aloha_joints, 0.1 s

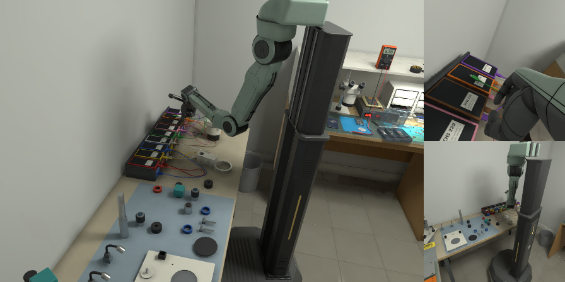R joints 52 14 88 -25 -74 62, 397 -509 869, 20 -4 -98, -33 -94 -3, 6, tips 22 39 129, 24 74 131, 8 53 90, -14 48 80. Torso joints 729. Base. Camera 406 1177 1745, -9 -85 -52, -100 7 6
[0.907, 0.249, 1.530, -0.433, -1.294, 1.084, 0.05, 0.022, 0.039, 0.129, 0.024, 0.074, 0.131, 0.008, 0.053, 0.090, -0.014, 0.048, 0.080, 0.729, 0.000, 0.000, 0.000]

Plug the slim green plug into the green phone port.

[0.945, 0.342, 1.393, -0.439, -1.211, 1.106, 0.05, 0.022, 0.038, 0.129, 0.023, 0.075, 0.131, 0.008, 0.053, 0.090, -0.014, 0.048, 0.080, 0.729, 0.000, 0.000, 0.000]
